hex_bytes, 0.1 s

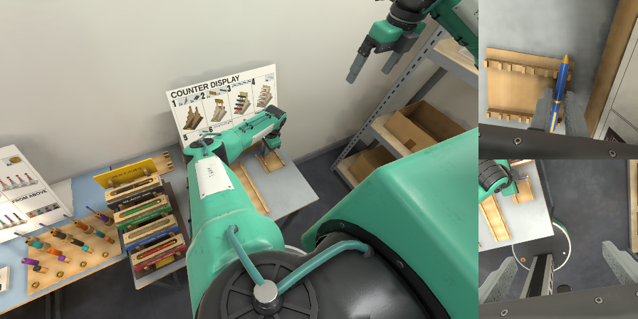R 354 325 494, 0 100 0, 92 0 39, 110. L 156 773 562, 1 100 0, -43 0 90, 16. Base. Camera 1580, 4 83 55, 100 -5 0

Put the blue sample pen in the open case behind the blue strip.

8008008008008008000008007FF8067E98067FFEB5800800800
